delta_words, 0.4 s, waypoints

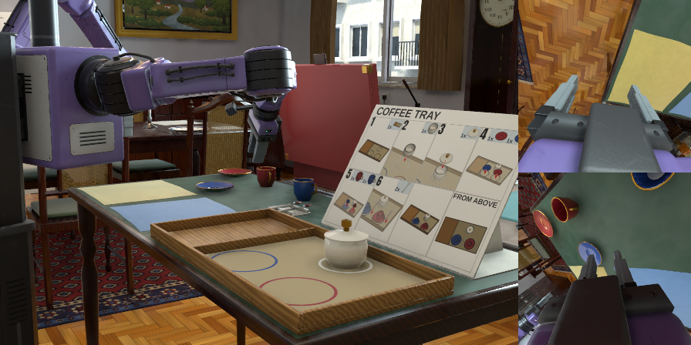R -8 218 1585, -18 87 47, 29 50 -82, 34. L -425 188 1849, 0 100 0, 58 0 -81, 94. Base. Camera 342, 0 17 99, 100 0 0

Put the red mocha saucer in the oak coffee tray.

R left 40 up 2 away 154 tipaway 8 cw 11 tipleft 2 L right 0 tipaway 0 B500500500
